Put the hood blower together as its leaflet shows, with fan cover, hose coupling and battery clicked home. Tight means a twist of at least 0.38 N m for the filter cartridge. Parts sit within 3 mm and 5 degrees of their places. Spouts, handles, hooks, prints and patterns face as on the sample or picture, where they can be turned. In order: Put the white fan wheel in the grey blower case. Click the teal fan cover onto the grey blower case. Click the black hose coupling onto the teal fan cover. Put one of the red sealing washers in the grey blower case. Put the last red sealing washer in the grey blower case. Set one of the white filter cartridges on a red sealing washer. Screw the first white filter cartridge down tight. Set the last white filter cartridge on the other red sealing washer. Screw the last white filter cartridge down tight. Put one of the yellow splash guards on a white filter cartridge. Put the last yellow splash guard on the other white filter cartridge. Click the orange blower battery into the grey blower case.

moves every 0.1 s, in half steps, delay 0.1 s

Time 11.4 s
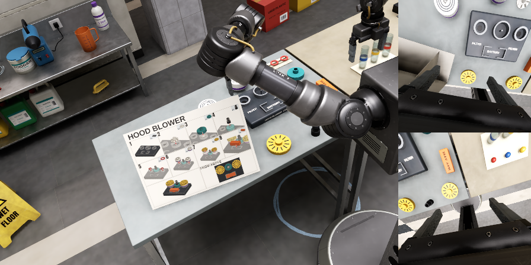C546 R612713525500600500593500537110e668607524 L503717508500600500593500537110e489633449

hold
R500494500 L500494500
R500482500e500482500 L500482500e500482500
R500464500e500464500 L500464500e500464500
R502446499e502448499 L502446499e502448499
R502442499e503446498 L502440499e502446499
R502440499e505446497 L502440499e502446499
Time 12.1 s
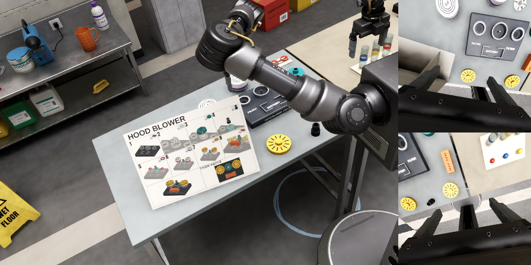C546 R612707525500600500593500537110e668602523 L503711508500600500593500537110e489628449

R500446500e502450499 L500446500e502448499
R500452500e500452500 L500454500e500452500
R498460501e495456503 L500460500e498456501
R500474500e492464506 L500472500e495466503
L500488500
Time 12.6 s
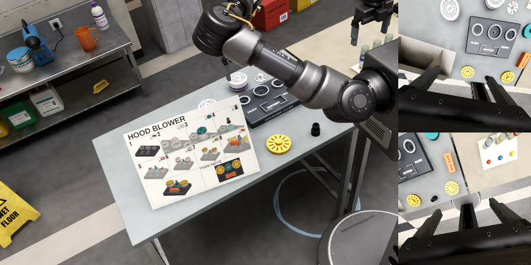C546 R612694525500600500593500537110e668590523 L503699508500600500593500537110e489616449

hold
hold
hold
hold
hold
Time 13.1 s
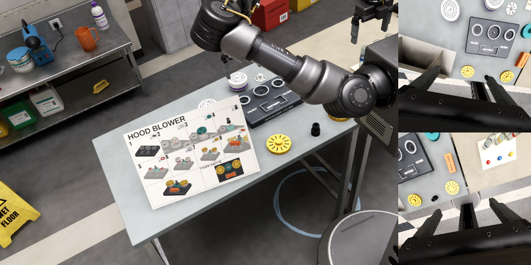C546 R612693525500600500593500537110e667588524 L503698508500600500593500537110e489614449

B500500505
B499500514
B498500526
L498500497 B496500536
R497498495 B496500545
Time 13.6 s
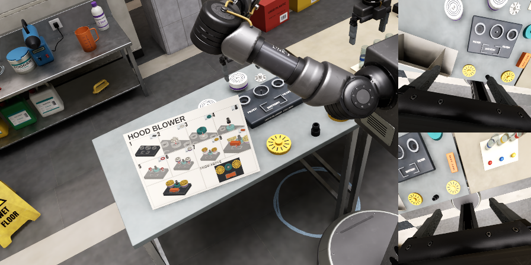C546 R610693524500600500592500540110e664588524 L501698504500600500592500540110e488614444

L498498494 B495500554
B495500562
B494500570
R500500500 L501500497 B493500576
B493500579
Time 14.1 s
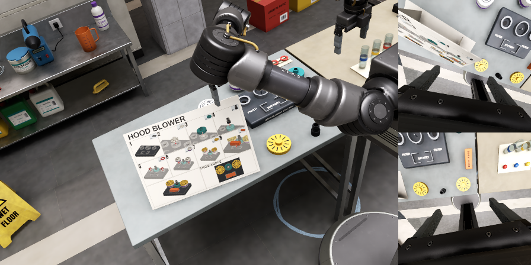C546 R592693515500600500582500557110e646588527 L490697474500600500582500557110e489614413

B492499583
R501498497 B492499586
B492499587
B493499585
R501500502 B493499584
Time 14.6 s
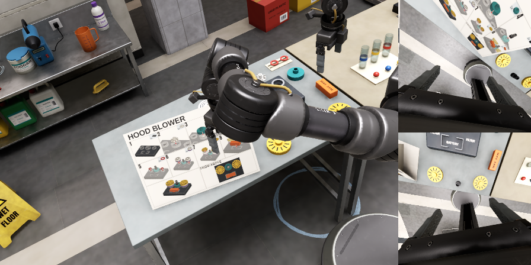C546 R571693496500600500562500578110e619588523 L485698427500600500562500578110e502614369

B493499580
B493500575
L501498502 B493500570
B494500563
B495500555
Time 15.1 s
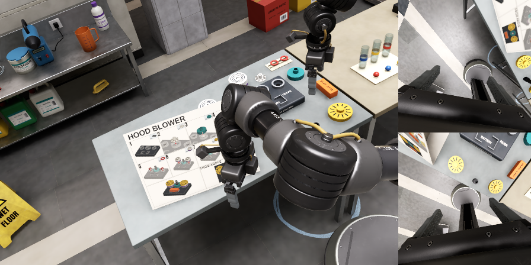C546 R557693474500600500538500593110e596588513 L493698383500600500538500592110e526614333

B496500547
R501500504 L498500504 B497500537
B498500527
B499500516
R501500504 L499500506
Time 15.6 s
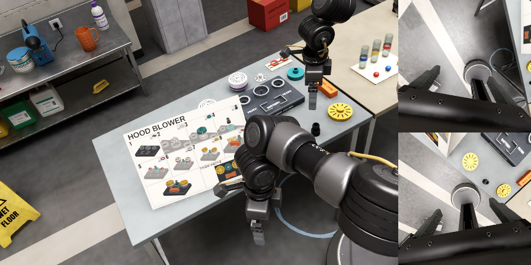C546 R552693460500600500523500597110e584588505 L503697361500600500523500597110e543614316

hold
hold
hold
hold
hold
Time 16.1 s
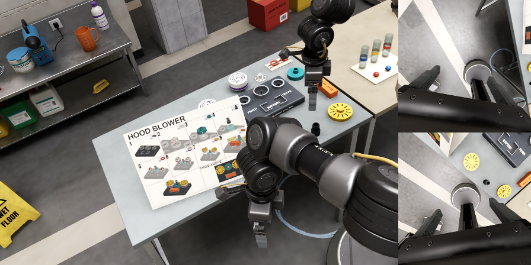C546 R552693460500600500522500598110e584588505 L503698360500600500522500598110e544614315

R497508517500506500460
R492518539500516500460
R486530569500528500460
R481538590500536500460e484534570
R478546604500540500460e479550591
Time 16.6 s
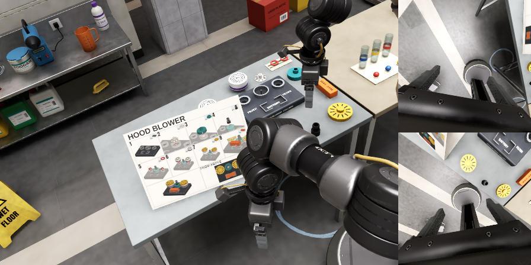C546 R550696465500600500530500595090e582590509 L503698360500600500522500598110e544614315

R477550606500542500465e476568608
R477550609500544500500e478580615
R476548608501544502500e489578606
R477548606503544501500e498578598
R477548606503544501500e505580590
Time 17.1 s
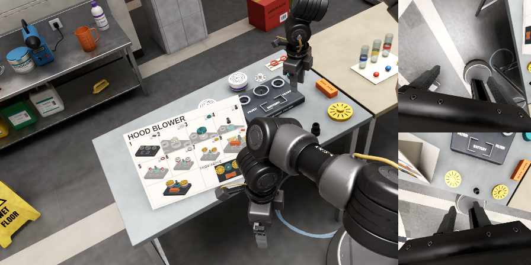C546 R545706487500600499558500582041e578605533 L503697360500600500522500598110e544614315

R477548606500544500500e512580586
R477548606500544500500e517570575
R478550608500544500500e518574570
R477550606503544501500e518568560
R477550606501544502500e520558549
